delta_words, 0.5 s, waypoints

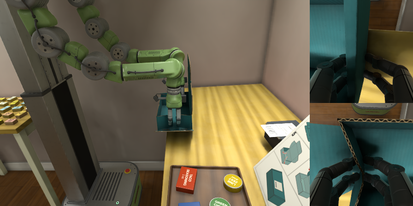R 40 487 766, -5 100 0, 6 0 100, 4, tips 20 -9 145, 18 10 144, -18 8 144, -18 -10 144. L 93 495 989, 2 98 -21, 8 21 97, 7, tips 19 12 143, 18 -10 143, -18 -11 143, -18 11 143. Base. Camera 521, -5 44 89, 99 10 0

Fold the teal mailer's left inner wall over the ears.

R left 3 down 8 tipaway 0 open 31t500484501i500514500m500516501r500485500 L down 4 tipaway 0 close 2t500499500i500501500m500504499r500497500 B500500500
